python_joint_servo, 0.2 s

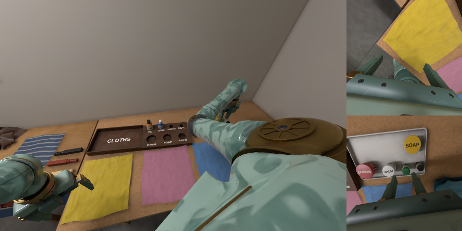R joints 54 15 80 91 80 138 57, 281 -629 108, 1 0 -100, -41 -91 0, 39. L joints 83 36 -93 111 108 -102 107, 416 132 135, 0 0 -100, -1 -100 0, 110. Torso joints 359. Base. Head -43 43. Camera 119 -57 601, 54 -50 -68, -68 -73 0
right.servo_j([0.943, 0.256, 1.388, 1.585, 1.395, 2.417, 0.997])
right.gripper.move(0.039)
left.servo_j([1.450, 0.632, -1.616, 1.945, 1.885, -1.775, 1.870])
left.gripper.move(0.110)
torso.move(0.359)
base.move(0.000, 0.000, 0.000)
head.move(-0.750, 0.749)

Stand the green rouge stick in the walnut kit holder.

right.servo_j([0.864, 0.259, 1.391, 1.538, 1.526, 2.360, 1.097])
head.move(-0.749, 0.750)
